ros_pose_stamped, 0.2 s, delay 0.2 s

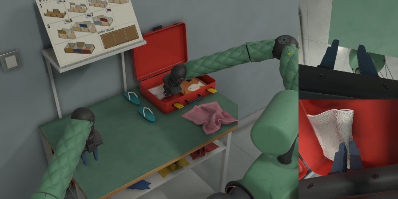R 922 -161 851, 52 1 -86, -86 -1 -52, 7. L 616 434 941, -1 0 -100, 1 -100 0, 36. Camera -408 791 1978, 69 -43 -58, -55 -83 -3
right_pose: {position: {x: 0.9219, y: -0.1606, z: 0.8511}, orientation: {x: -0.685, y: 0.677, z: -0.188, w: 0.193}}
right_gripper: {position: 0.0069}
left_pose: {position: {x: 0.6157, y: 0.4340, z: 0.9413}, orientation: {x: 1.000, y: 0.003, z: -0.003, w: 0.002}}
left_gripper: {position: 0.0365}

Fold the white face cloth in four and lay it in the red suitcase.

right_pose: {position: {x: 0.9116, y: -0.1612, z: 0.8404}, orientation: {x: -0.682, y: 0.675, z: -0.196, w: 0.202}}
right_gripper: {position: 0.0044}
left_pose: {position: {x: 0.6156, y: 0.4338, z: 0.9414}, orientation: {x: 1.000, y: 0.003, z: -0.003, w: 0.002}}
